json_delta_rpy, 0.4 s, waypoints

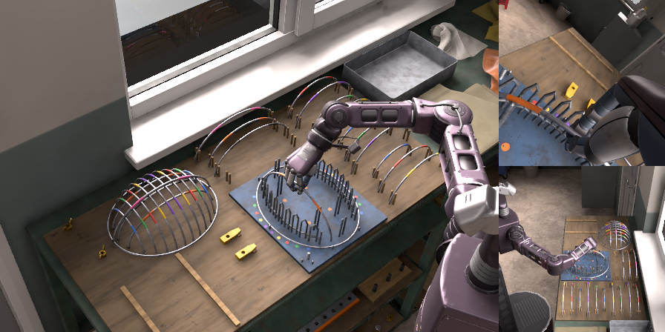R 456 -271 113, 3 15 -99, 45 88 15, 0, tips 13 33 105, 17 41 105, 4 41 104, -10 38 102, -24 40 92. Base. Camera 237 727 1269, 23 -65 -73, -93 -36 3

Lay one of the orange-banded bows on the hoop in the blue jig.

{"arm": {"position": {"x": 0.1, "y": 0.3, "z": -6.5}, "grip": 0.01, "thumb": {"thumb_x": 1.8, "thumb_y": 7.7, "thumb_z": -2.9}, "index": {"index_x": 0.2, "index_y": -2.3, "index_z": -0.7}, "middle": {"middle_x": 0.0, "middle_y": -0.1, "middle_z": 0.0}, "ring": {"ring_x": -0.5, "ring_y": 0.1, "ring_z": 0.2}, "little": {"little_x": 0.1, "little_y": -0.1, "little_z": 0.0}}, "base": {"forward": 0.0, "left": 0.1, "turn_left": 0.0}}
